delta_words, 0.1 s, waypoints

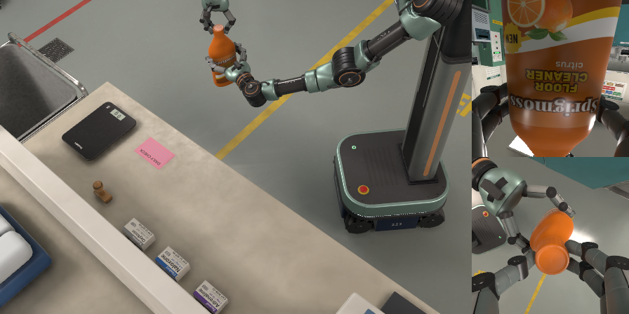R -172 1169 1429, -1 100 2, -95 -1 30, 30, tips 0 -24 145, 12 25 146, -12 23 146. L -170 1279 1427, -46 0 89, -89 1 -46, 90, tips 0 57 146, 12 -49 147, -12 -50 147. Camera 1378, -8 80 60, 100 10 0

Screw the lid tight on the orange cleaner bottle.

R right 1 near 1 tipnear 1 cw 50 tipleft 1 close 14t500520493i500483495m500485495 L up 2 tipaway 0 close 15t500474500i500519499m500520499
